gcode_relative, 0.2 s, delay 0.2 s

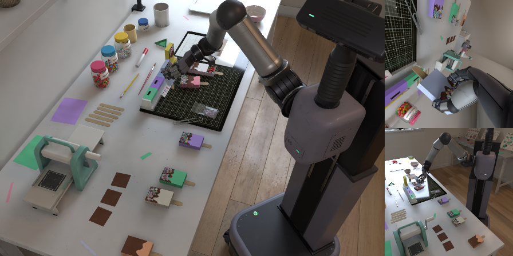R 308 -540 178, 61 -61 -50, 69 72 -3, 51, tips 15 7 104, 18 71 105, 4 70 105, -10 70 102. Base. Camera 712 510 1122, -28 -59 -75, -90 43 -1

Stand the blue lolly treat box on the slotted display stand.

G91 G1 X-7.3 Y-35.8 Z-0.5 A-3.3 B-2.9 C0.2 S35.9
